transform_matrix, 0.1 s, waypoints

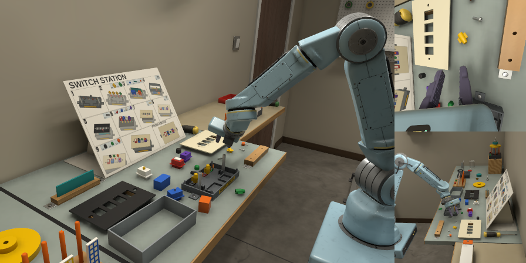R 514 67 64, 38 -48 -79, -92 -26 -29, 31. Camera 125 903 437, 49 -80 -34, -84 -54 5
matrix: 0.067 -0.922 0.381 0.514 -0.836 -0.261 -0.483 0.067 0.544 -0.286 -0.789 0.064; gripper: 0.031

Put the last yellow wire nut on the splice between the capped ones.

matrix: 0.343 -0.820 0.459 0.516 -0.585 -0.568 -0.579 0.011 0.735 -0.069 -0.674 0.049
